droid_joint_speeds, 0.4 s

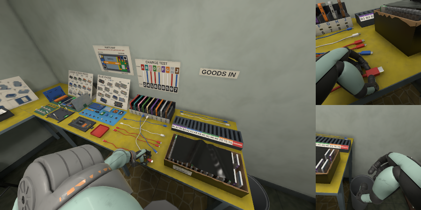R joints -6 50 12 129 91 -77 59, 376 -289 1015, 2 57 -82, 100 -4 1, 14, tips 14 21 91, 14 58 91, 6 37 62. L joints -36 24 8 116 68 -42 21, 255 332 799, 21 -53 -82, -93 -37 0, 4, tips 15 -27 90, 16 -51 91, 5 -36 59. Torso joints 319. Base. Head 44 35. Camera 82 60 1464, 56 57 -60, 69 -72 -4

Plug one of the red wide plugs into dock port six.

[0.00, 0.00, 0.00, 0.00, 0.00, 0.00, 0.00, 0.83, 0.000, 0.000, 0.000, 0.000, 0.000, 0.000, 0.000, 0.000, 0.000, -0.08, 0.10, 0.10, 0.20, 0.04, -0.11, 0.19, 1.00, -0.001, 0.024, 0.014, -0.002, -0.019, 0.015, 0.000, 0.000, -0.007, 0.000, 0.000, 0.000, 0.000, 0.00, 0.00]
